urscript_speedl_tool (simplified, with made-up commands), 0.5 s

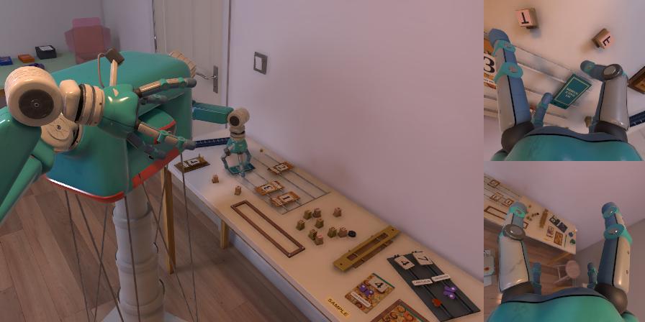R -101 278 609, 82 34 46, 44 15 -89, 126, tips 0 -73 123, 72 0 123, 0 72 123, -72 0 123. L 16 824 1393, 0 100 0, -95 0 -31, 66, tips 0 40 123, 90 0 114, 0 -39 123, -93 0 111. Base. Camera 898, 2 50 87, 100 -5 0

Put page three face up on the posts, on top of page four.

right: speedl(in_tool([0.000, 0.000, 0.000, 0.00, 0.00, 0.00]), a=5)
right: rq_move(0)
right: set_thumb([0.000, 0.000, 0.000])
right: set_index([0.000, 0.000, 0.000])
right: set_middle([0.000, 0.000, 0.000])
right: set_ring([0.000, 0.000, 0.000])
left: speedl(in_tool([0.135, -0.143, 0.007, -0.01, 0.01, 1.63]), a=5)
left: rq_move(120)
left: set_thumb([0.000, 0.000, 0.000])
left: set_index([0.000, 0.000, 0.000])
left: set_middle([0.000, 0.000, 0.000])
left: set_ring([0.000, 0.000, 0.000])
set_base([0.000, 0.000, 0.000])
